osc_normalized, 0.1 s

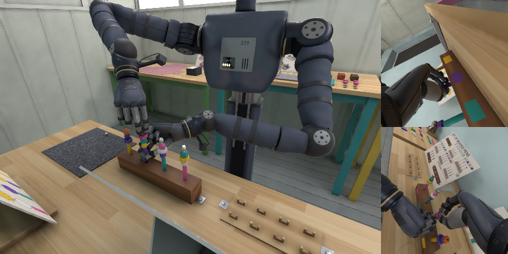R 506 -149 152, 6 5 -100, 72 69 7, 7, tips 15 36 125, 24 59 126, 6 57 126, -10 40 66, -22 39 60. L 517 -143 65, 96 -12 -26, 12 99 0, 0, tips 14 -41 123, 23 -54 125, 6 -48 123, -10 -43 56, -22 -42 51. Base. Camera 885 204 407, -79 -41 -46, -45 89 -3

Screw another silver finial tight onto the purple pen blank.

[-0.004, 0.001, 0.000, 0.009, 0.007, -0.163, 1.00, 0.003, 0.024, -0.006, -0.002, -0.014, -0.004, 0.000, -0.009, -0.004, 0.000, -0.001, -0.008, 0.005, 0.000, -0.011, 0.000, 0.000, 0.000, 0.000, 0.000, 0.000, 1.00, 0.000, 0.000, 0.000, 0.000, 0.000, 0.000, 0.000, 0.000, 0.000, 0.000, 0.000, 0.000, 0.000, 0.000, 0.000, 0.000, 0.000, 0.000]
